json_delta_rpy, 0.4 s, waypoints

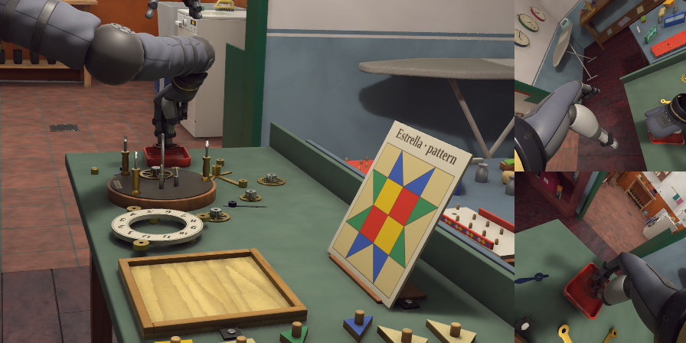R 574 -107 853, 0 2 -100, 9 100 1, 10, tips 15 34 124, 24 58 126, 6 59 125, -11 43 56, -22 42 51. L 631 -24 1109, 0 0 -100, -100 0 0, 96, tips 15 12 123, 21 -106 124, 4 -106 125, -13 -107 122, -28 -104 102. Base. Camera -137 -1465 1230, 55 79 -28, 83 -56 5

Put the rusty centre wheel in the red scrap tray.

{"right": {"position": {"x": 0.4, "y": -1.0, "z": -2.0}, "rotation": {"roll": 0.0, "pitch": -0.3, "yaw": -0.2}, "grip": 0.00, "thumb": {"thumb_x": 2.6, "thumb_y": 13.9, "thumb_z": -4.7}, "index": {"index_x": -1.8, "index_y": -8.5, "index_z": -2.9}, "middle": {"middle_x": -0.7, "middle_y": -7.0, "middle_z": -3.7}, "ring": {"ring_x": -0.2, "ring_y": 0.2, "ring_z": -0.4}, "little": {"little_x": 0.4, "little_y": 0.0, "little_z": 0.1}}, "left": {"position": {"x": -0.6, "y": -0.7, "z": 0.3}}, "base": {"forward": 0.1, "left": 0.0, "turn_left": 0.0}}
